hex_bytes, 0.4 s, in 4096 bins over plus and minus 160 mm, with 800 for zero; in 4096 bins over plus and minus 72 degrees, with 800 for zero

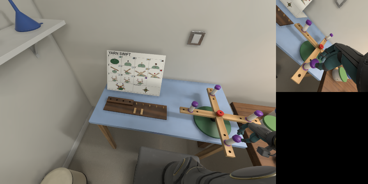R 446 486 165, 0 100 2, 16 -2 99, 16, tips 13 24 105, 17 51 106, 4 55 105. Base. Camera 683, 0 76 65, 100 0 0

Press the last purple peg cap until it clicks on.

7FE802837800800800F038028447F48007DC7EF8007D9800800800800
